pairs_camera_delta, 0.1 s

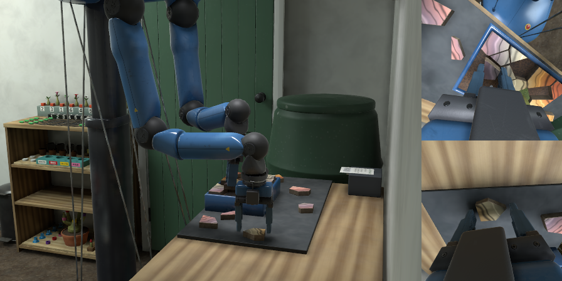R 118 234 1337, 1 98 20, -98 -3 19, 70. L 65 127 1559, -8 98 19, -8 -20 98, 31. Base. Camera 546, -1 -98 -20

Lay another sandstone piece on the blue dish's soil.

R: position x=-1 y=+4 z=+1 rotation rx=-0.1 ry=+0.0 rz=-0.1 | L: position x=-1 y=+8 z=+2 rotation rx=+0.0 ry=+0.0 rz=-0.1 grip=-30 | base forward=+0 left=+0 turn_left=+0.0
